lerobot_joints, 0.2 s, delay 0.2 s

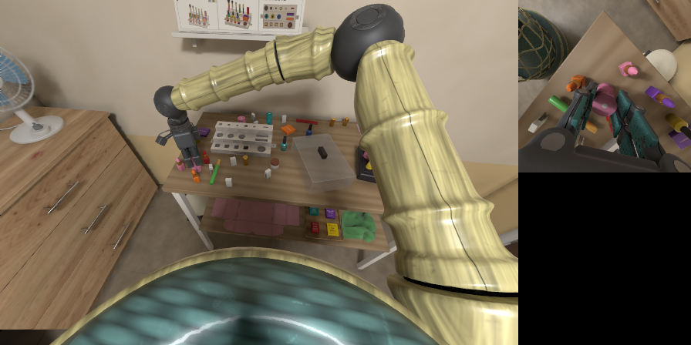R joints 112 -9 70 91 -67 -68 -28, 569 347 69, 1 0 -100, 87 49 1, 34. Torso joints 519. Camera 126 14 582, 63 11 -77, 18 -98 0
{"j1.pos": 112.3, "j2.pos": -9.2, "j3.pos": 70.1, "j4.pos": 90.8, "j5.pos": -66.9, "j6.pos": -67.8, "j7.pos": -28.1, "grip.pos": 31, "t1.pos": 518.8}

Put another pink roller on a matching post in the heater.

{"j1.pos": 116.4, "j2.pos": -5.3, "j3.pos": 74.1, "j4.pos": 92.2, "j5.pos": -63.5, "j6.pos": -72.2, "j7.pos": -28.6, "grip.pos": 23, "t1.pos": 517.6}
